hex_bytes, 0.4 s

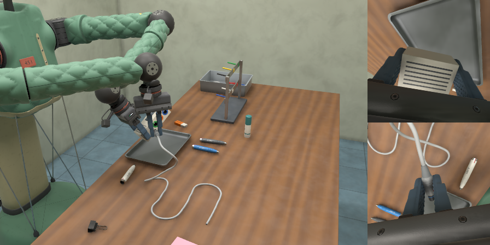R -94 538 1006, 9 99 -14, -97 5 -23, 14. L -158 632 1165, 53 85 5, -49 26 84, 70. Camera 1530, 0 45 89, 100 1 0

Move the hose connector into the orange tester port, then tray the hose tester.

5417617FB85182978FFF282B8807B28CD750ADA753
